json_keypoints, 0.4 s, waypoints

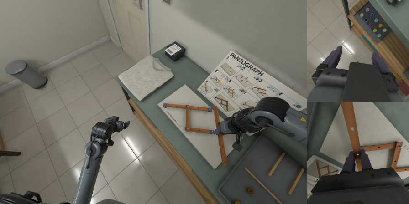R 417 -304 98, 0 0 -100, -16 99 0, 21. L 369 261 17, 47 2 -88, 1 -100 -2, 94. Base. Camera 220 14 720, 42 10 -90, 23 -97 0
{"right": {"points": [417.6, -303.9, 218.4, 420.3, -324.9, 98.4, 413.8, -284.0, 98.3]}, "left": {"points": [312.9, 258.8, 122.9, 369.8, 204.4, 15.9, 369.0, 318.3, 18.2]}, "base": [0.0, 0.0, 0.000]}

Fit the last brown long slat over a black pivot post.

{"right": {"points": [428.8, -290.0, 212.4, 429.5, -300.2, 92.4, 427.2, -280.4, 92.4]}, "left": {"points": [312.7, 258.0, 121.5, 369.4, 203.3, 14.5, 368.7, 317.3, 16.6]}, "base": [-0.1, -0.1, 0.000]}
